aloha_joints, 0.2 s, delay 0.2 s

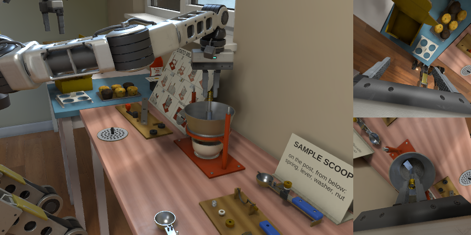R joints 108 51 -101 65 -81 98 -40, 524 -395 204, 0 0 -100, -80 60 0, 16. L joints -13 119 27 93 119 -99 24, 380 420 299, 0 0 -100, 16 -99 0, 110. Torso joints 295. Base. Camera -92 -1003 494, 58 71 -39, 78 -63 1
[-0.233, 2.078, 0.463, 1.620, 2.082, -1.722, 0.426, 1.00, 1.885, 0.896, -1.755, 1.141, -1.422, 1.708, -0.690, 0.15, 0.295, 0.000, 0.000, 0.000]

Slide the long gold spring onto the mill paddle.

[-0.233, 2.077, 0.463, 1.620, 2.082, -1.722, 0.426, 1.00, 1.828, 0.918, -1.760, 1.177, -1.435, 1.643, -0.677, 0.00, 0.295, 0.000, 0.000, 0.000]
